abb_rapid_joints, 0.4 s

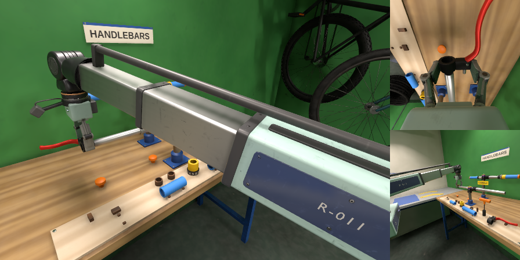R joints -14 99 173 173 0 -99 104, 825 190 945, 1 0 -100, 100 0 1, 64. Torso joints 553. Base. Camera 212 314 1242, 65 -63 -42, -68 -73 3
MoveAbsJ [-13.8,99.2,172.9,173.0,-0.1,-98.7,103.8], vmax, fine, tool0;
g_MoveTo 64.2;
Set_torso [553.3];
Set_base [0.0,0.0,0.0];

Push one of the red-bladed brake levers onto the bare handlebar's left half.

MoveAbsJ [-12.8,99.3,171.4,171.5,-0.8,-98.8,102.7], vmax, fine, tool0;
g_MoveTo 51.4;
Set_base [-0.1,0.0,0.0];
